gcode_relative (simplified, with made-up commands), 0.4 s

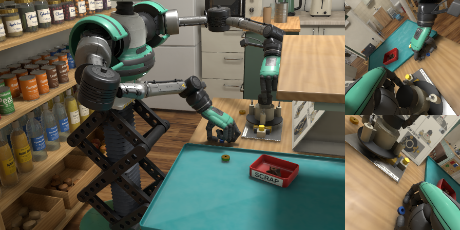R 454 -168 -2, 1 -2 -100, 100 5 1, 15, tips 17 25 106, 17 69 108, 6 43 74, -10 40 66, -22 39 59. L 570 -14 116, 3 0 -100, -3 100 0, 27, tips 15 -18 124, 15 -75 125, 6 -45 63, -10 -43 56, -22 -42 51. Base. Camera 685 -1207 558, -33 86 -39, 94 34 -5

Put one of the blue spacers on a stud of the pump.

T1 G91 G1 X0.3 Y0.1 Z-1.7 A0.0 B0.0 C0.0 S14.4
T1 M100 (thumb) 0.5 0.9 0.0
T1 M100 (index) 0.0 -1.6 -0.1
T2 G91 G1 X0.0 Y0.0 Z0.0 A0.0 B0.0 C-0.2 S12.4
T2 M100 (thumb) 0.4 3.7 1.0
T2 M100 (index) -0.9 -3.5 1.5
